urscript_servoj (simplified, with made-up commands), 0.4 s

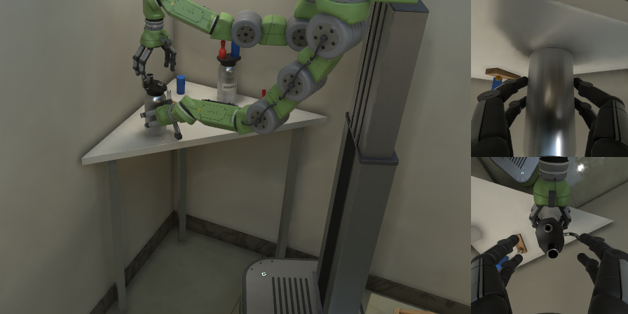R joints 6 9 66 37 122 145 76, 574 -251 1066, 0 0 -100, 77 64 0, 96, tips 19 -56 147, 18 56 146, -18 56 146, -18 -56 146. L joints -36 26 -5 57 45 -30 -127, 572 -248 884, 49 -69 -53, 82 58 0, 67, tips 19 43 146, 18 -40 146, -18 -40 146, -18 43 146. Torso joints 830. Base. Camera 359 1517 1942, -3 -82 -57, -100 0 6
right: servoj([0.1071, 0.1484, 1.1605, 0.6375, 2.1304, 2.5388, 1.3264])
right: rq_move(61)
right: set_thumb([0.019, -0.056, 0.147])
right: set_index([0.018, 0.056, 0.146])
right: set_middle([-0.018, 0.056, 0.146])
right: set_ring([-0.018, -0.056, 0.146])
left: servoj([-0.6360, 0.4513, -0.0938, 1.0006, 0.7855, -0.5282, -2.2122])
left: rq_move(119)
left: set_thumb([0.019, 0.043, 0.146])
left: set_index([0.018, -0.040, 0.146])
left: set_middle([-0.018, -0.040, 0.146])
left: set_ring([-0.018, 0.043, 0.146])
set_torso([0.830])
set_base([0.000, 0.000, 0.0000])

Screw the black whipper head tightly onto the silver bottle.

right: servoj([0.1057, 0.1150, 1.3051, 0.4632, 2.2295, 2.4028, 0.5891])
right: rq_move(60)
right: set_thumb([0.019, -0.057, 0.146])
right: set_index([0.018, 0.057, 0.147])
left: servoj([-0.6357, 0.4499, -0.0975, 1.0065, 0.7882, -0.5266, -2.2153])
left: rq_move(149)
left: set_thumb([0.019, 0.025, 0.144])
left: set_index([0.019, -0.010, 0.140])
left: set_middle([-0.017, -0.010, 0.139])
left: set_ring([-0.018, 0.010, 0.140])
